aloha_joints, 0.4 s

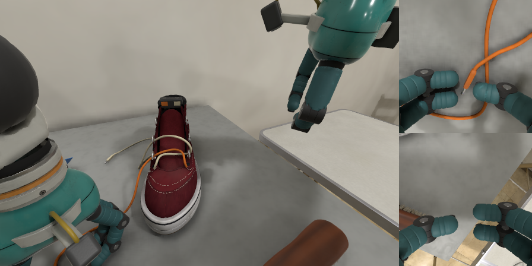R joints 74 70 -61 130 77 -88 115, 390 -204 952, 20 -2 -98, 77 -62 17, 14, tips 0 -16 129, 12 15 130, -12 15 131. L joints 109 38 -124 118 81 -42 53, 331 102 800, 0 0 -100, -67 74 1, 13, tips 0 16 129, 12 -15 130, -12 -15 130. Torso joints 480. Base. Head -12 30. Camera 196 -19 1059, 85 -18 -50, -21 -98 0
[1.902, 0.663, -2.173, 2.068, 1.405, -0.730, 0.933, 0.11, 0.000, 0.016, 0.129, 0.012, -0.015, 0.130, -0.012, -0.015, 0.130, 1.293, 1.218, -1.060, 2.271, 1.351, -1.540, 2.000, 0.11, 0.000, -0.016, 0.129, 0.012, 0.015, 0.130, -0.012, 0.015, 0.131, 0.480, 0.000, 0.000, 0.000, -0.209, 0.526]

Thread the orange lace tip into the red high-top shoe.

[1.902, 0.664, -2.172, 2.068, 1.403, -0.731, 0.934, 0.06, 0.000, 0.011, 0.130, 0.012, -0.010, 0.131, -0.012, -0.010, 0.131, 1.295, 1.219, -1.059, 2.272, 1.352, -1.540, 2.000, 0.11, 0.000, -0.015, 0.129, 0.012, 0.015, 0.130, -0.012, 0.015, 0.130, 0.480, 0.000, 0.000, 0.000, -0.209, 0.526]
